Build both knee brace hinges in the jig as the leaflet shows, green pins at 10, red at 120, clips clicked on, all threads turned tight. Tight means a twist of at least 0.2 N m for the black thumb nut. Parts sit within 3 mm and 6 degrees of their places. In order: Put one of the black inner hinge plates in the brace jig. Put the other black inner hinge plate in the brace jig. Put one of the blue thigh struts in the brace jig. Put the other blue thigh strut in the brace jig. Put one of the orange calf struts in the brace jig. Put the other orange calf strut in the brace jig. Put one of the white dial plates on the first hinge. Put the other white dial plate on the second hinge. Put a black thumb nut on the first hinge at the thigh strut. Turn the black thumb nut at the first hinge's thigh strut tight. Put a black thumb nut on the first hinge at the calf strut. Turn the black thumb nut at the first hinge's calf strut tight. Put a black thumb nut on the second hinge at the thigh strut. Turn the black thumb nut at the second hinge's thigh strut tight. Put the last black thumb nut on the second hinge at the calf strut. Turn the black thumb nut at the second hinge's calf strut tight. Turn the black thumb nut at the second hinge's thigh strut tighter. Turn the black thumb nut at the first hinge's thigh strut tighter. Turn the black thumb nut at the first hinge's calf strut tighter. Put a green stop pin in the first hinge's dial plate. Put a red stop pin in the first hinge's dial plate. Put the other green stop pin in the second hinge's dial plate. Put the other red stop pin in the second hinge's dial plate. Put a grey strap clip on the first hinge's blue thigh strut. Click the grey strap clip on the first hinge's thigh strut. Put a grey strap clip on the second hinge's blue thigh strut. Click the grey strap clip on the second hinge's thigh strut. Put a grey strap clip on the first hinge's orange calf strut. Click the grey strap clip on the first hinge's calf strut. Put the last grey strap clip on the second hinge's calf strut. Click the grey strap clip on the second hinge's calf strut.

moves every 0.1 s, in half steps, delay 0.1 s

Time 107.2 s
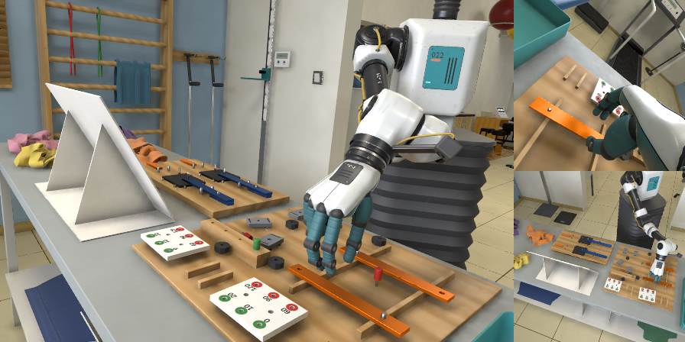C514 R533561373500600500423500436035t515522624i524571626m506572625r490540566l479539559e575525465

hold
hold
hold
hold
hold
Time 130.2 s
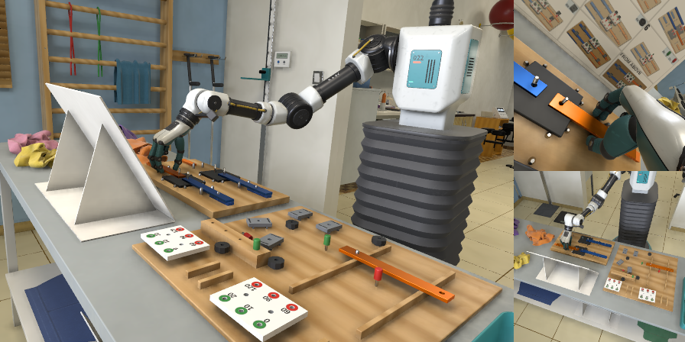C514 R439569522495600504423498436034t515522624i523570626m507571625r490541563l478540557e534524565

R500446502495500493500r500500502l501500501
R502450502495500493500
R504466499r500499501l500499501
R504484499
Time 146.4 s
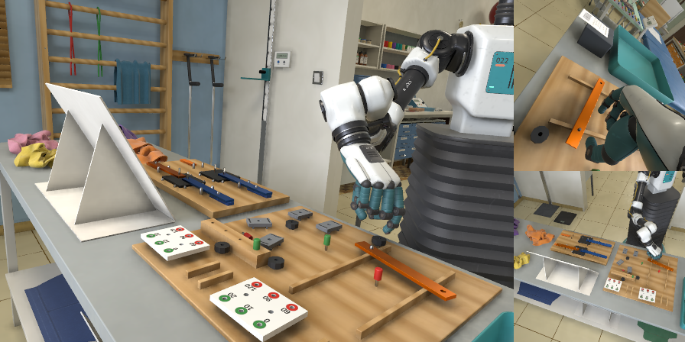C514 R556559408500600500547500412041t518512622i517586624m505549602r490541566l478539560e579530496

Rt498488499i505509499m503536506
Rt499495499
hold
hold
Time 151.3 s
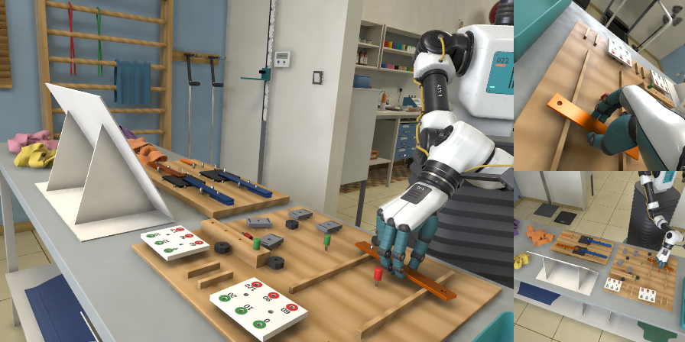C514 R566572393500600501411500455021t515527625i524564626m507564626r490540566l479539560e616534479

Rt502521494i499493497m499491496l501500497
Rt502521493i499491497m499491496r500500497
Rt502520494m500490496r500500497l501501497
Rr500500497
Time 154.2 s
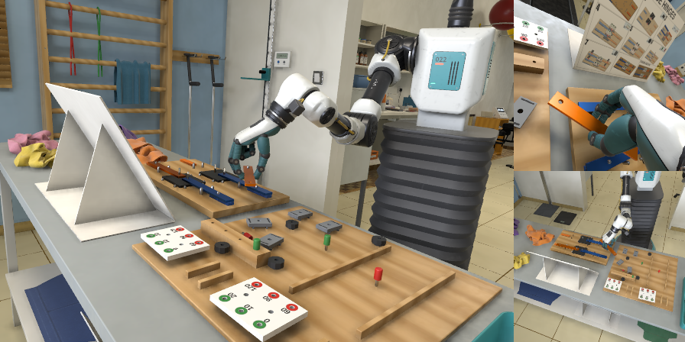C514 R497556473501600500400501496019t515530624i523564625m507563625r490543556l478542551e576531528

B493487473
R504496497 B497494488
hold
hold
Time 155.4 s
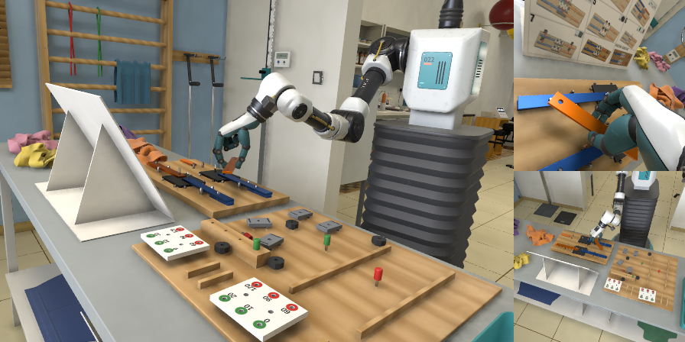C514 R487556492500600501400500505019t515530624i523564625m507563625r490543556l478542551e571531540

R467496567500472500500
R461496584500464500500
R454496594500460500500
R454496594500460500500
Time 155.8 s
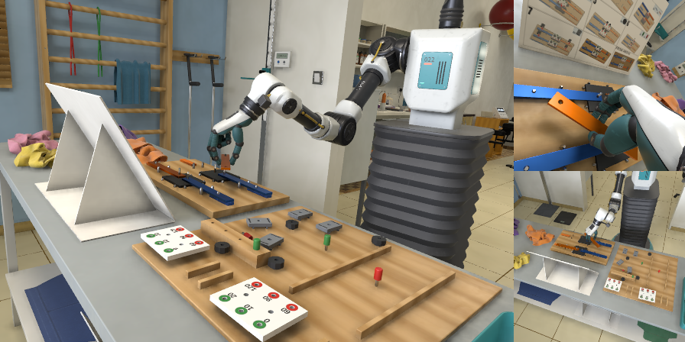C514 R482556503500600501401500488019t515530624i523564625m507563625r490543556l478542551e566535551

R456494591500460500500
R456494591498460500500
R456494591498460500500
R455496589500460500500
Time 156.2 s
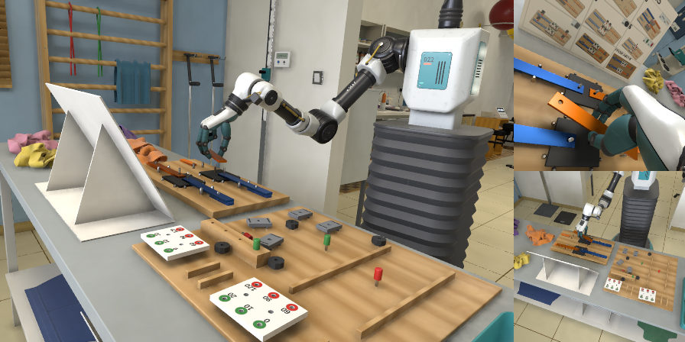C514 R472556522500600501408500461019t515530624i523563625m507563625r490543556l478542551e556536574

R460494582500464500500
R465498574498470500500
R480512546498480500500
R492526522
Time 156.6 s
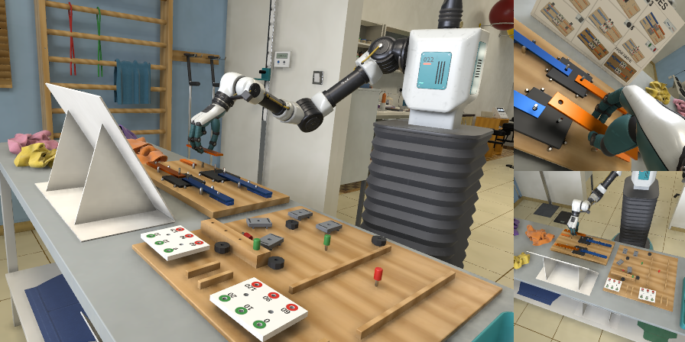C514 R464556538500600500421500439019t515530624i523563625m507563625r490543556l478542551e548529594

R501522504
hold
R502496500
hold
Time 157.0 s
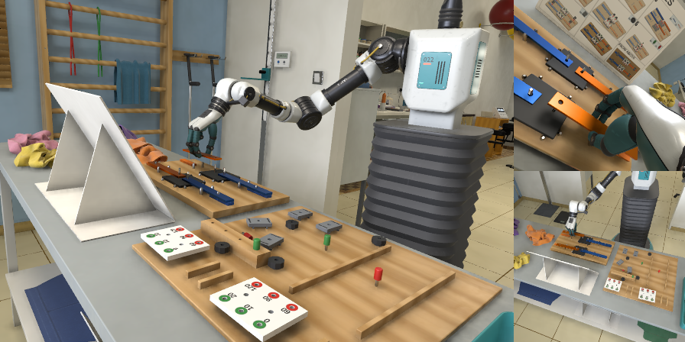C514 R462560541500600500423500436019t515530624i523563625m507563625r490543556l478542551e548528597

hold
R504502499503498504500
R504508497505498507500
R504512497
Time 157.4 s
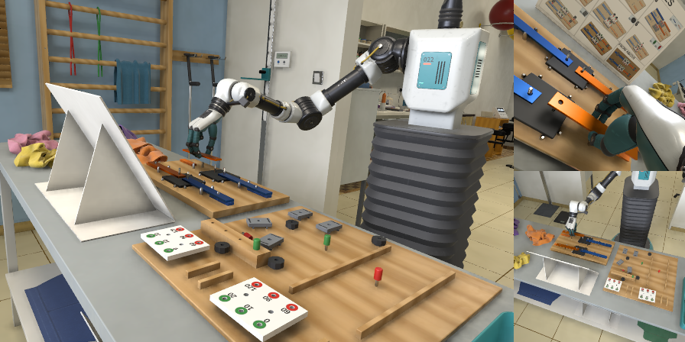C514 R462561541499600501424500435019t515530624i523563625m507563625r490543556l478542551e548528597

R502510500501500504500
R502510502
R502510502
R504514499
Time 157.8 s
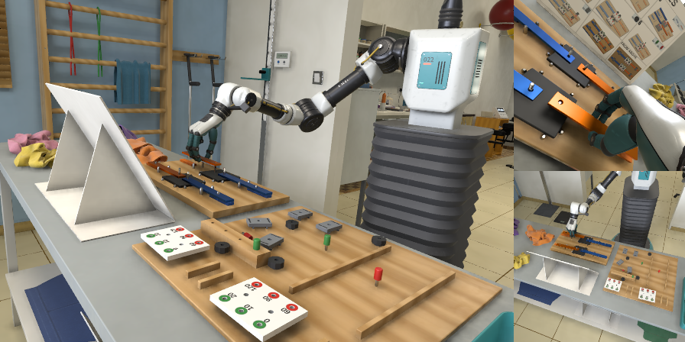C514 R462564541496600502424498435019t515530624i523563625m507563625r490543556l478542551e550530596

R504516499
R504516499
R502512500
R502510500
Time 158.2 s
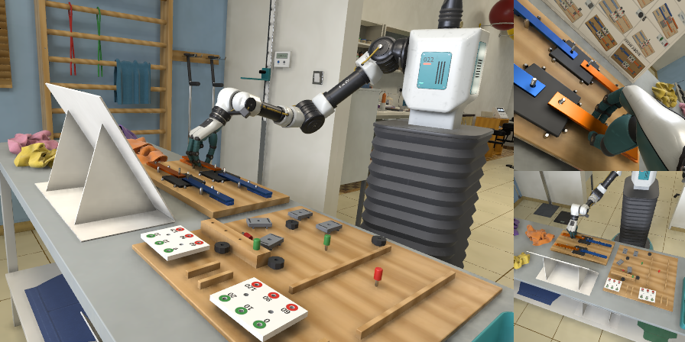C514 R462568541496600502424499435019t515530624i523563625m507563625r490543556l478542551e551531595

R502506500
hold
R504498501
hold
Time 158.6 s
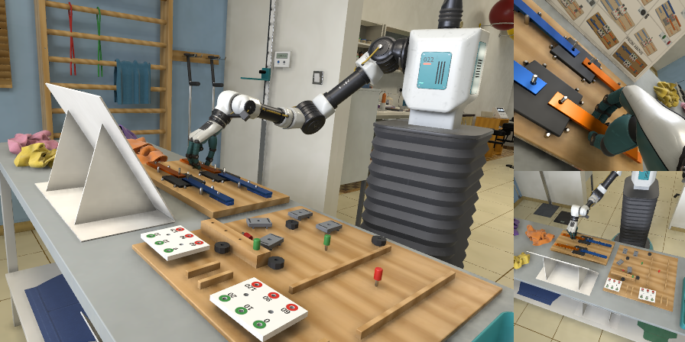C514 R462570541496600502424498435019t515530624i523563625m507563625r490543556l478542551e551532595

hold
R502496500
Rt501510497i500496499m499495498
Rt500501500i500500501m500499500
Rt500498500i500502500m500502500
Rt500496500i500504500m500504500
Rt500495500i500506500m500507500r500499502l500499501
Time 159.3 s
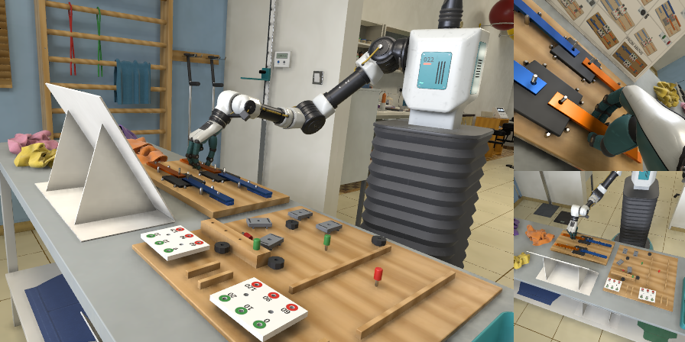C514 R462570541496600502424498435024t515527624i524566625m506566626r490543556l478542551e551532595

Rt500495500r500496504l501497503
Rt500497500m500503500r500499505l501498506
Rt500499500r500499503l500500504
R504492499r500501504l500500503
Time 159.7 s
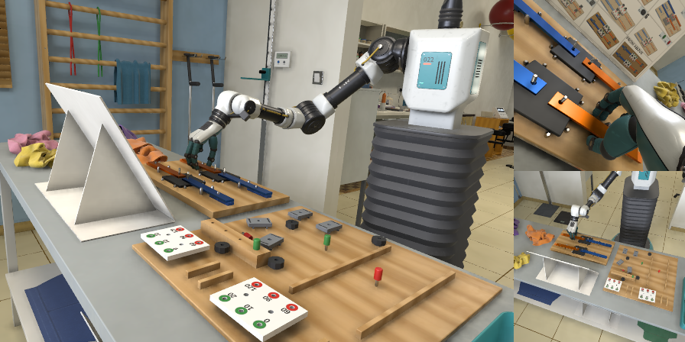C514 R462570541496600502424498435033t515523624i524571626m507571626r490541560l479540555e551532595

R502488502
R502468502t500489500i500511500m500511500r500500503l500500502
R502438500t500477500i500523500m500523500r500500502l500500502
R506426491500504500500t500473500i500524500m500526500
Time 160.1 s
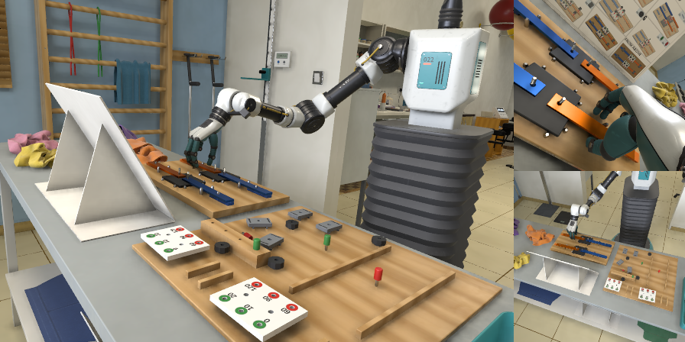C514 R462566541496600502424498435046t515517625i524577626m507578626r490541564l478540558e551531595

R516442475500512500500i500517499r500499501
R528470454500522498500i500508499m500508499r500499501
R537486434499530496500r500499501l501499501
R538494430497532496500
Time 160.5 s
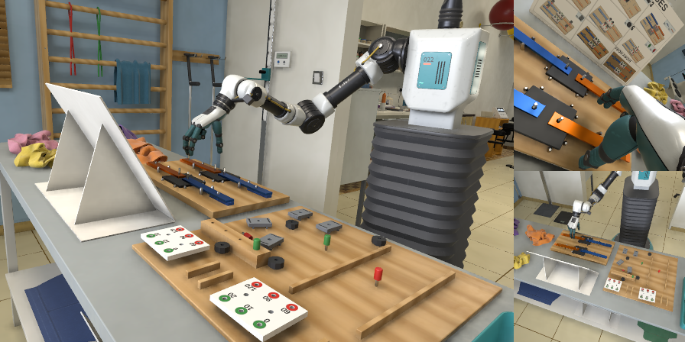C514 R465557535497600502418499443091t515493624i524599625m507600625r490540565l478540559e550531592

R532494443498526498500
R520496466500518498500
hold
hold
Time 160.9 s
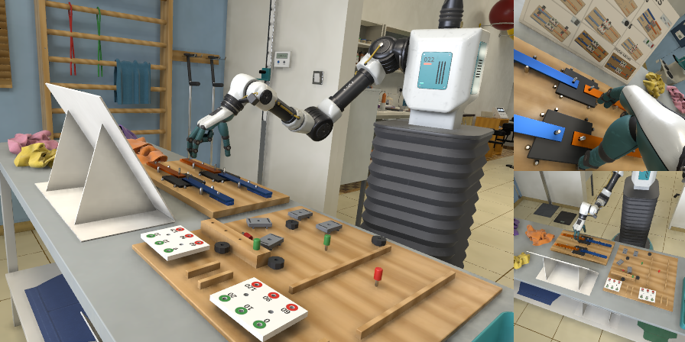C514 R470557525499600501409500458092t515493624i524600625m507600625r490540566l479539560e555535578

R502496502
hold
hold
B505501505
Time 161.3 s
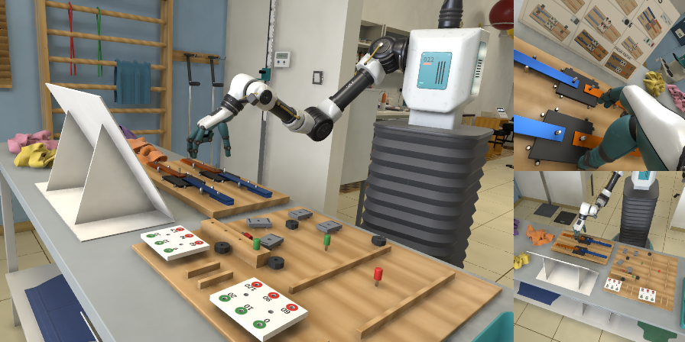C514 R470557525500600501409500458092t515493624i524600625m507600625r490540566l479539560e555535578

B513503514
B522505524
B530508533
B537510541
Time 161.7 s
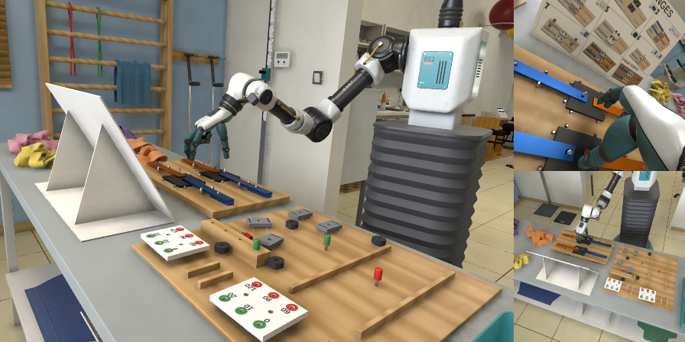C514 R470556511499600501412500453092t515493624i524600625m507600625r490540566l479539560e552535570

B543511547
B546512550
B546513551
B545513550
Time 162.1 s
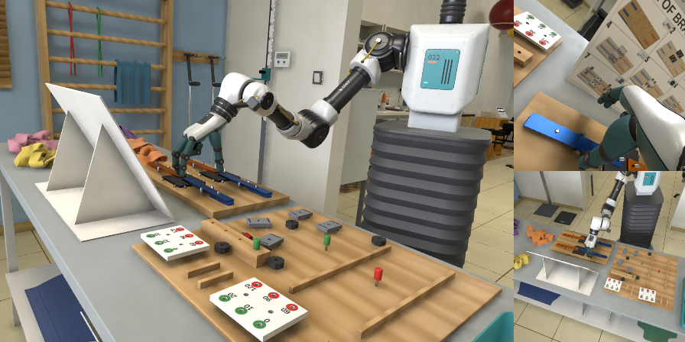C514 R470557470500600501419500442092t515493624i524600625m507600625r490540566l479539560e545535542

B542511547
B538509541
B531508534
B522506524
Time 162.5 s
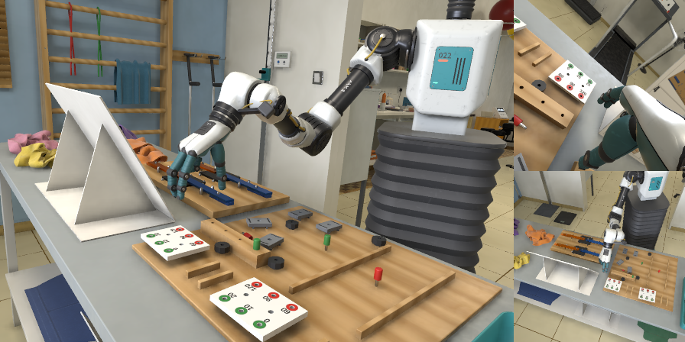C514 R476557432499600501427500432092t515493624i524600625m507600625r490540566l479539560e541535512

B512503514
hold
hold
hold
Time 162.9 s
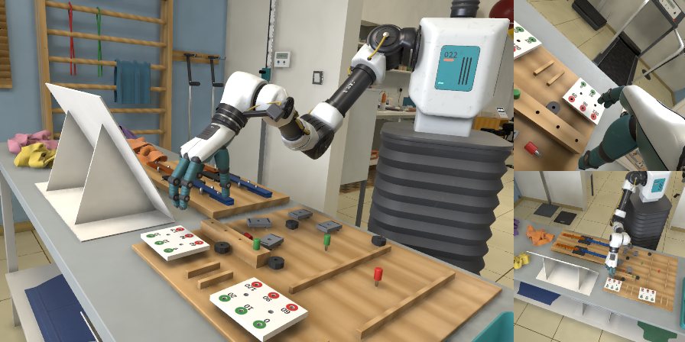C514 R479557422499600501429500429092t515493624i524600625m507600625r490540566l479539560e540535501

hold
hold
hold
hold
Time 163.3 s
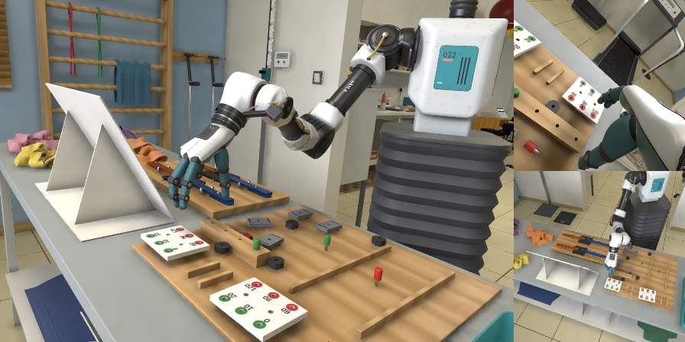C514 R479557422499600501429500429092t515493624i524600625m507600625r490540566l479539560e540535501

hold
hold
hold
hold
R496496487500502500500
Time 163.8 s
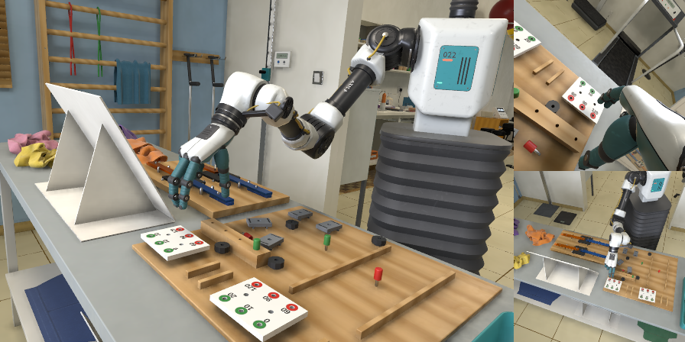C514 R479557423499600501429500429092t515493624i524600625m507600625r490540566l479539560e540535501

R484496468500504500500
R470496445498508500500
R460498428498512500500
R461502430498512500500
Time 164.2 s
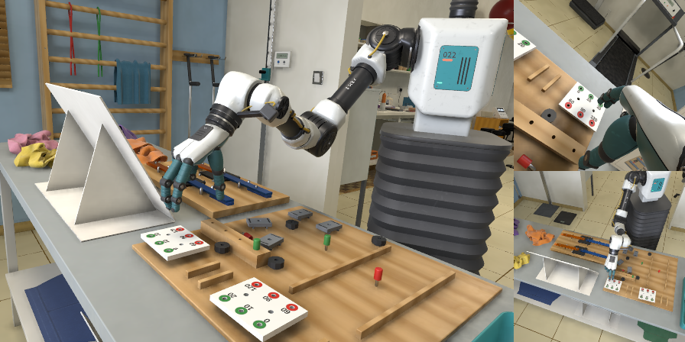C514 R475557417500600501427500431092t515493624i524600625m507600625r490540566l479539560e541532493

R472508446498510500500
R485518472
R496522491
R502516500
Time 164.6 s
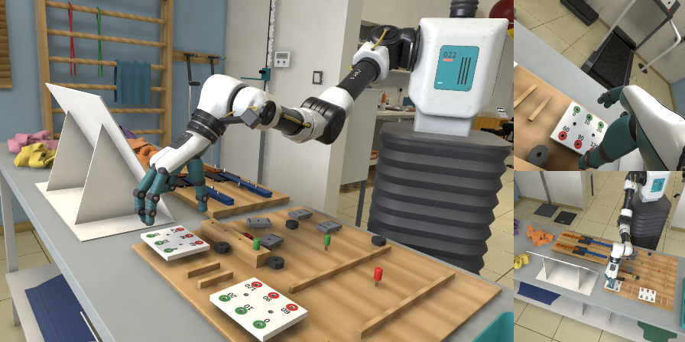C514 R469559405501600500423500436092t515493624i524600625m507600625r490540566l479539560e541522480

R502506502
R502498502
hold
hold
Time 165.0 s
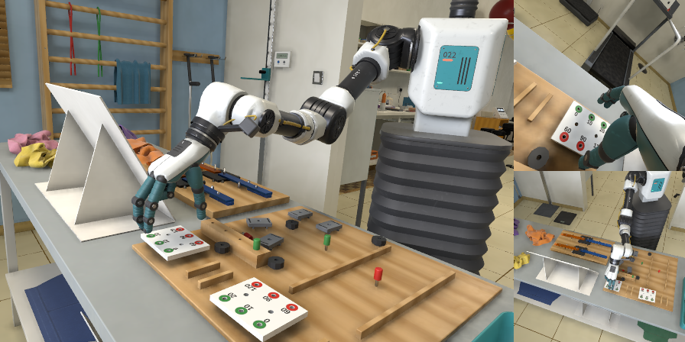C514 R469562405500600500423500436092t515493624i524600625m507600625r490540566l479539560e542522479

R502510502502500500500
R503526504
R505534503
R502530502
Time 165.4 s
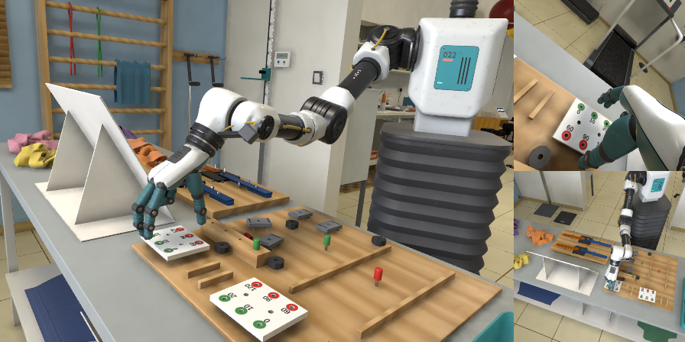C514 R469566405500600501423501436092t515493624i524600625m507600625r490540566l479539560e542522479

R502526502
R502518502
hold
R503500504
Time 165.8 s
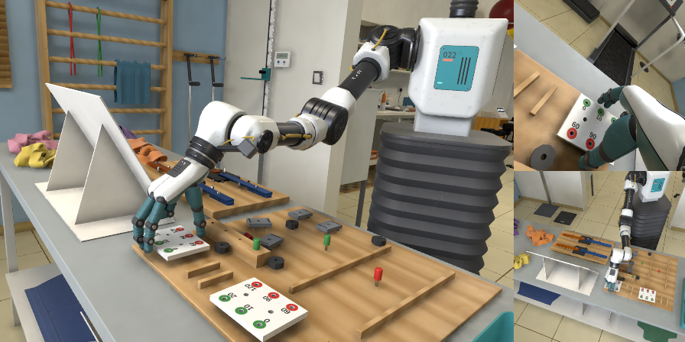C514 R469571405500600500423501436092t515493624i524600625m507600625r490540566l479539560e543522479

hold
Rt500505500i500494500m500495500
hold
Rt500504500i500494500m500495500
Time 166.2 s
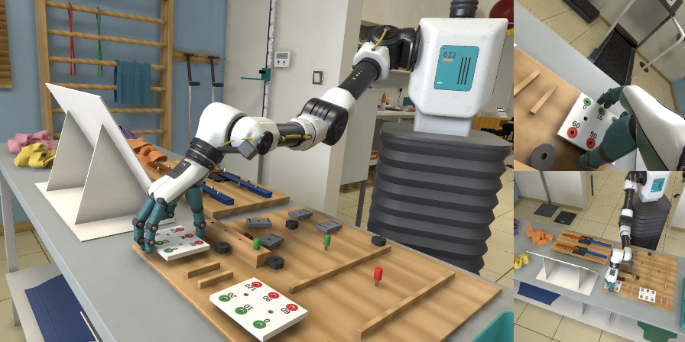C514 R469571405500600500423501436083t515497625i524594625m507597625r490540566l479539560e543523479

Rt500504500i500494500m500495500
Rt500504500i500494500m500495500
Rt500499500i500499500m500495500
Rt500499500m500495500
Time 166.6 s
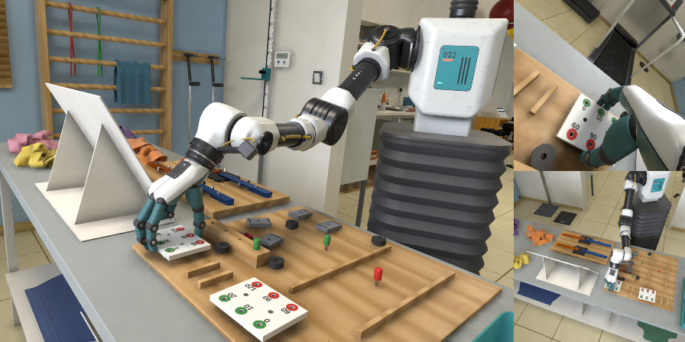C514 R469572405500600501423501436078t515499624i524591625m506592625r490540566l479539560e543523479

Rt500506500i500497500m500499500
Rt501515501i499493501m500497500r500500498l500501498
Rt501520501i499490501m500494500r500500497l501500497
Rt501519500i499489500m500492499r500500497l501500497
Rm500491499r500500497l501500497
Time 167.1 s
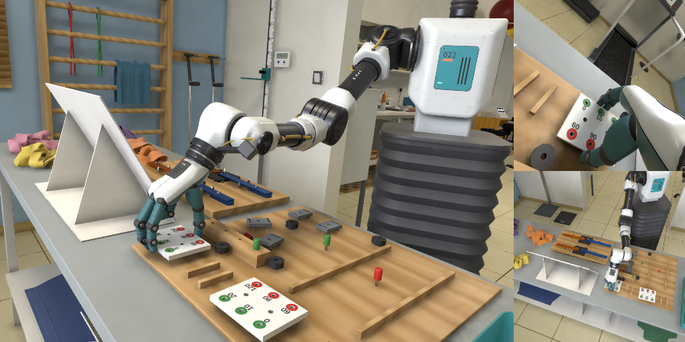C514 R469571405500600500423500436076t515500624i524591626m506591625r490540564l479539558e543523479

R504492501r500500497
R504486501t500519500r500500497l500500498
R502466502r500500497l500500498
R502436502
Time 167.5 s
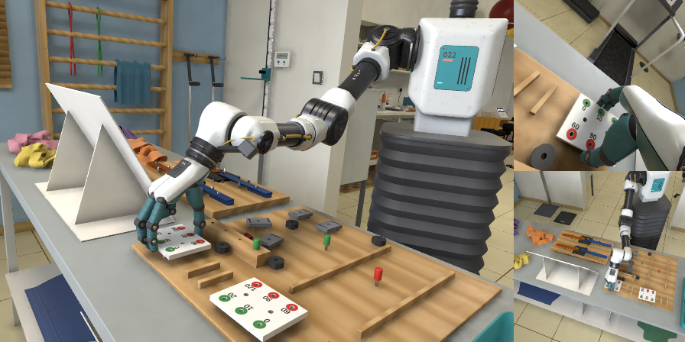C514 R469571405500600501423501436075t515500624i524590625m507590625r490540560l479539555e543523479

R506420509r500501498l500501498
R513430524500498500500
R521458549500496500500
R532478575500494500500r499501499l500501499
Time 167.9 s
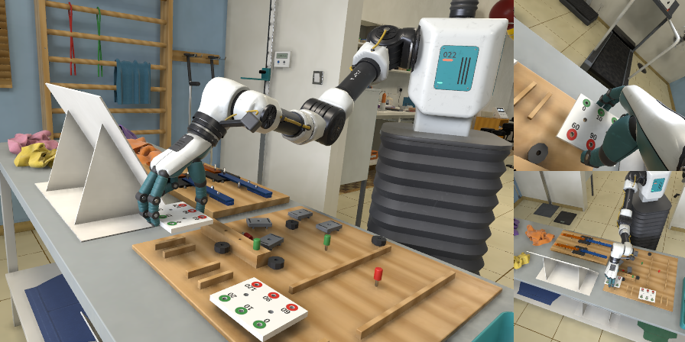C514 R469559407500600500423500436075t514500624i524590625m507590625r491541558l479540552e542524482

R540492594500492500500
R544496606500490500500
R543496602500490498500t501519501r500501499l500501499
R537498581502492498500
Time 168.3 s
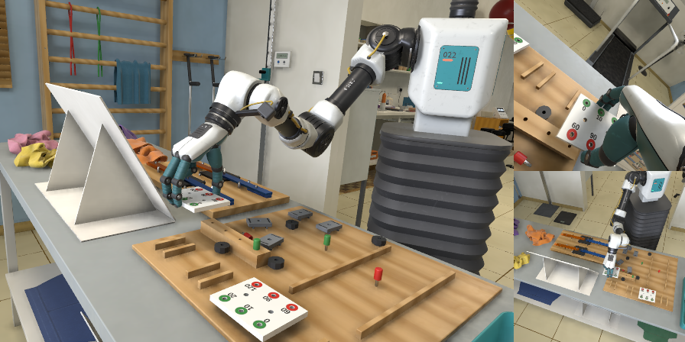C514 R476556424499600500426499432075t514500624i524590625m507590625r490541557l478541552e539535502

R526498552
R515498524
hold
hold
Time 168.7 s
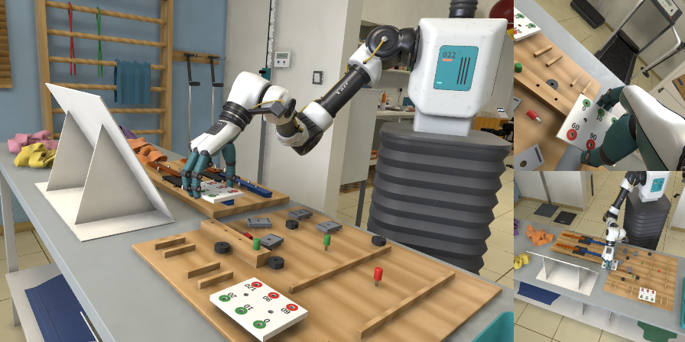C514 R481557436499600500429500430075t514500624i524590625m507590625r490542556l478542551e536537519

hold
hold
B497497496
B489492487
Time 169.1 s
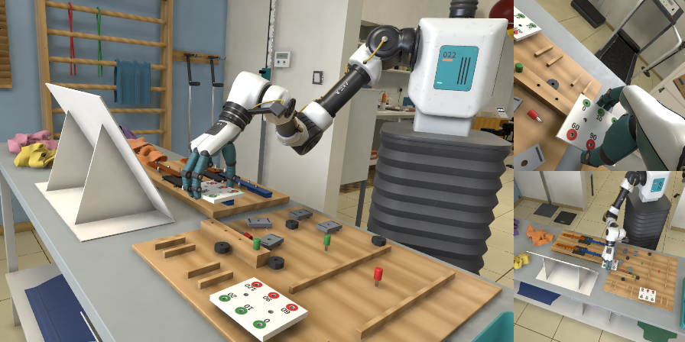C514 R481557436500600501429500430075t514500624i524590625m507590625r490542556l478542551e536536519

B481485477
B473479469
R500494510 B469476465
B468476463
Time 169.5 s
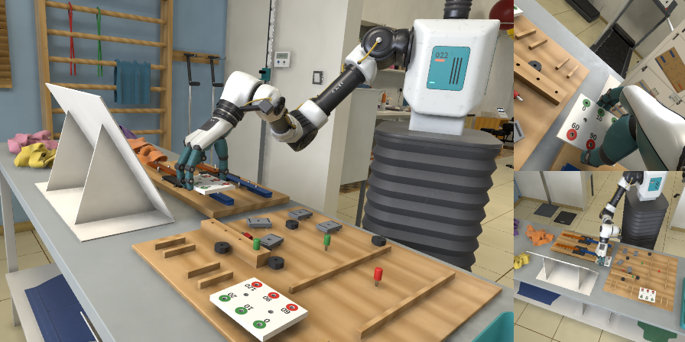C514 R474557453500600501425500434075t514500624i524590625m507590625r490542556l478542551e533536534

B470477465
B475480470
B482486479
B491494490
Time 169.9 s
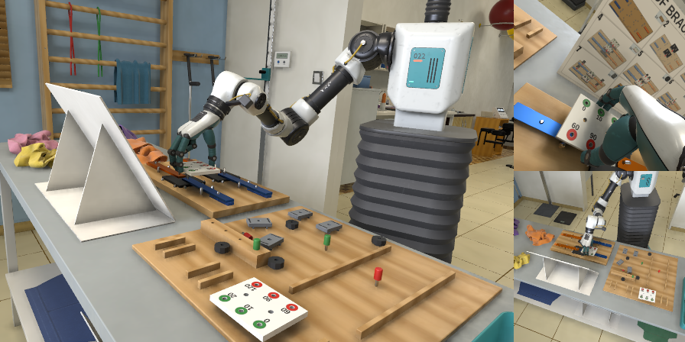C514 R464556485500600500419500442075t514500624i524590625m507590625r490542556l478542551e531536557

hold
hold
hold
hold
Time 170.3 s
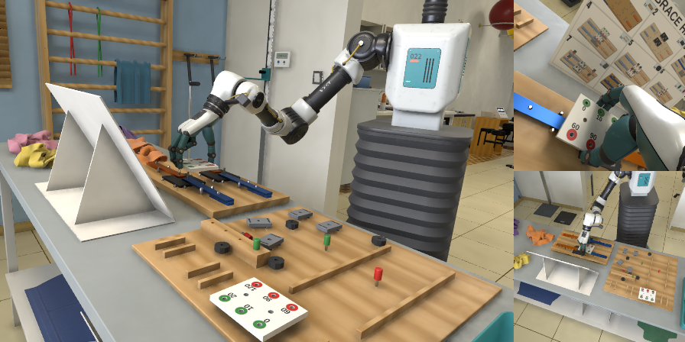C514 R464556489500600501418500443075t514500624i524590625m507590625r490542556l478542551e531537562

hold
hold
hold
hold
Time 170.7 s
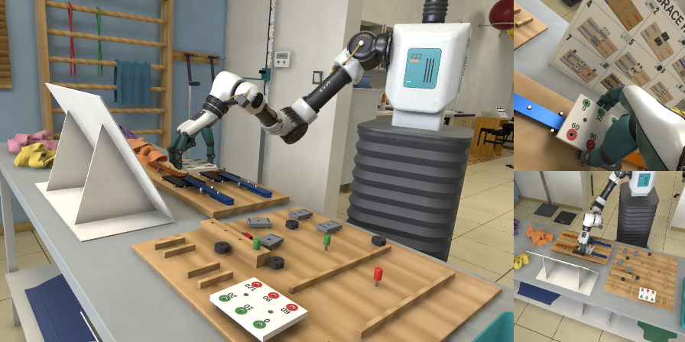C514 R463557490500600501418500443075t514500624i524590625m507590625r490542556l478542551e531536562

hold
hold
R489496520500496500500
R477496541500492500500t502519500i500490500m499492499r500501499
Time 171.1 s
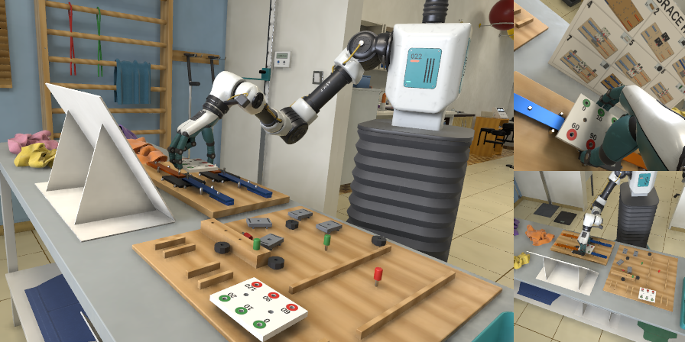C514 R463557490500600501418500443075t514500624i524590625m507590625r490542556l478542551e530536563

R463496564500490500500
R460498570498488500500
R469510554
R485522529498494500500
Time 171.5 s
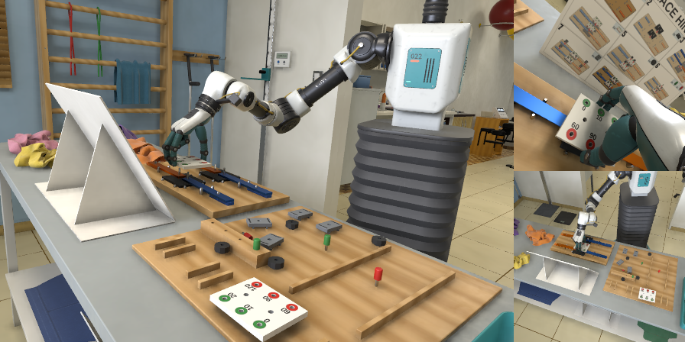C514 R457557500500600501421500438075t515500624i524590625m506590625r490543556l478542551e525528577

R499518506
R502506500
hold
hold
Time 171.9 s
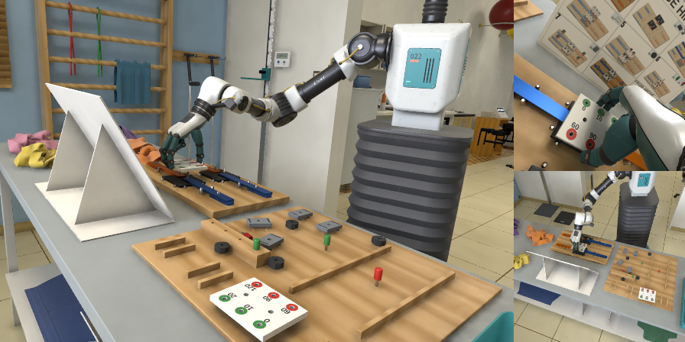C514 R455560504500600500423500436075t515500624i524590625m506590625r490543556l478542551e524526581

hold
R498500498500502498500
R495506497
R497508496500502498500
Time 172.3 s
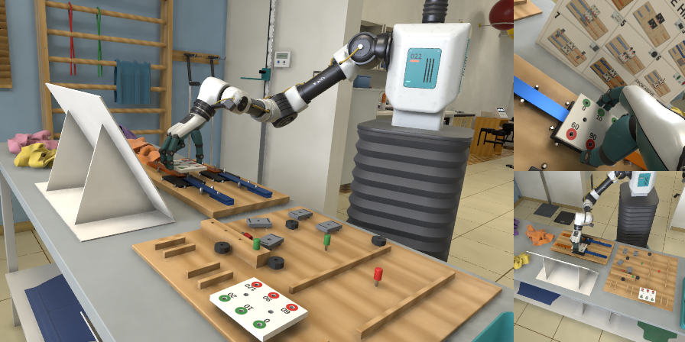C514 R454561504501600500423500437075t515500624i524590625m506590625r490543556l478542551e524526581

R500510500
R502510500
R504512501t500519500m500492500
R502514500
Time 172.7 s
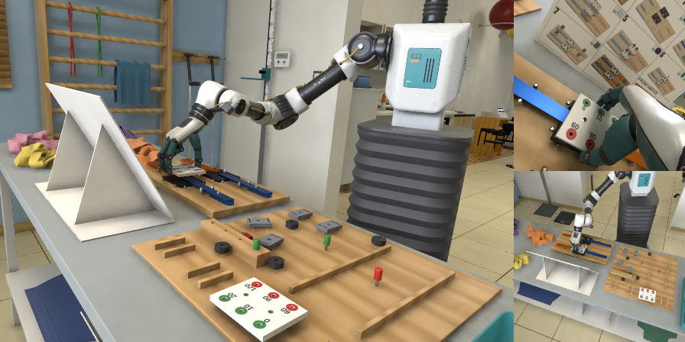C514 R454564503502600500422501437075t516500624i524590625m506590625r490543556l478542551e525527579

R502516502
R502512500
R504508501
R502508502
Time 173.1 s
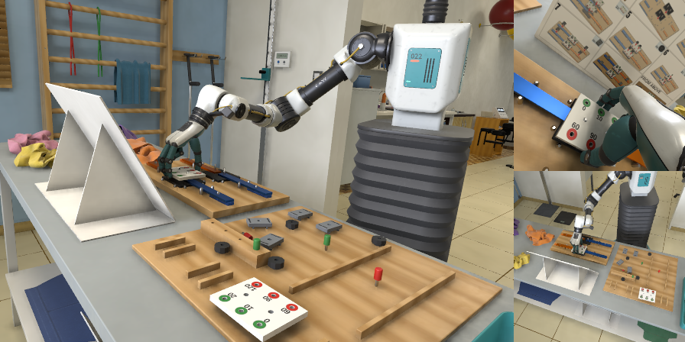C514 R454566503501600499422500437075t515500624i524590625m506590625r490543556l478542551e526529578

R502508502
hold
hold
R504496501498500502500
R504488501496502503500
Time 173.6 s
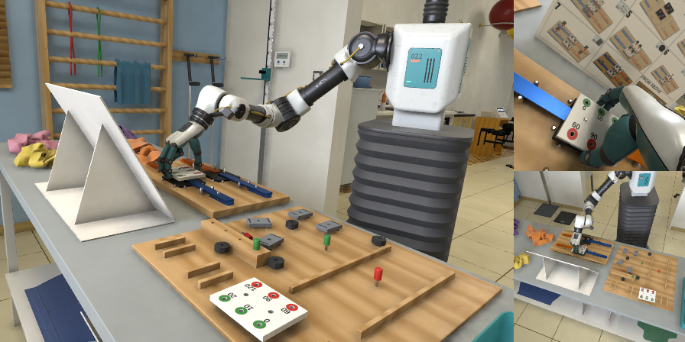C514 R453567503501600499422500437075t515500624i524590625m506590625r490543556l478542551e526529578

R504488501
R502488500
hold
hold
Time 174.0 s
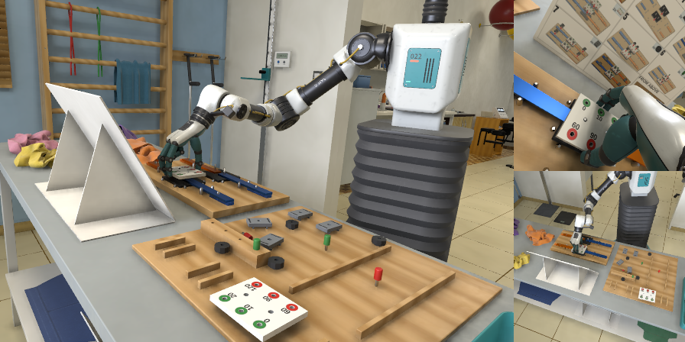C514 R454566503500600498422498438075t515500624i524590625m506590625r490543556l478542551e526528580

hold
R504496499501498504500
R504496499503498506500
R504500499
